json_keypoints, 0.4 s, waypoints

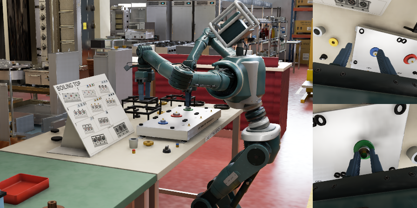R 318 -60 910, -1 -1 -100, 11 -99 1, 23. L 385 363 1012, 0 0 -100, 0 -100 0, 60. Base. Camera -498 2233 1362, 40 -90 -18, -92 -40 0
{"right": {"points": [319.1, -59.0, 1029.6, 316.1, -38.5, 909.5, 320.7, -81.1, 909.8]}, "left": {"points": [384.4, 362.1, 1132.3, 384.6, 322.6, 1012.1, 384.5, 402.4, 1012.4]}, "base": [0.0, 0.0, 0.000]}

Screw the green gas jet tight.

{"right": {"points": [318.2, -58.6, 1029.0, 300.2, -47.8, 908.9, 336.1, -71.1, 909.1]}, "left": {"points": [384.3, 362.1, 1132.1, 384.4, 322.7, 1012.0, 384.4, 402.5, 1012.3]}}
